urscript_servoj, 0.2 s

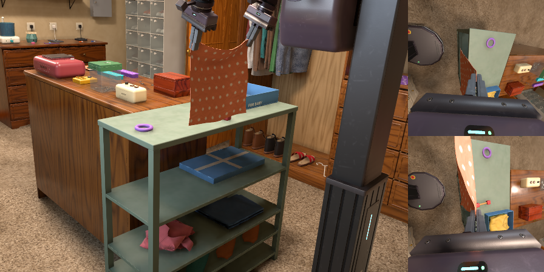R joints 111 51 -98 135 -74 -4 -97, 410 -114 1231, 33 18 -93, 94 0 34, 2. L joints 107 59 -94 136 -79 -4 77, 410 160 1231, 33 -13 -93, 94 0 34, 2. Torso joints 939. Base. Camera -487 1027 1362, 65 -68 -33, -71 -70 5
servoj([1.9314, 0.8892, -1.7184, 2.3606, -1.2905, -0.0706, -1.6908]) # right
rq_move(251) # right
servoj([1.8670, 1.0340, -1.6406, 2.3823, -1.3799, -0.0696, 1.3364]) # left
rq_move(251) # left
set_torso([0.939])
set_base([0.000, 0.000, 0.0000])

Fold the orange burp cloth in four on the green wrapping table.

servoj([1.9261, 0.8846, -1.7228, 2.3400, -1.2860, -0.0683, -1.7072]) # right
rq_move(255) # right
servoj([1.8618, 1.0271, -1.6449, 2.3608, -1.3756, -0.0690, 1.3218]) # left
rq_move(255) # left
set_base([0.014, 0.000, 0.0000])
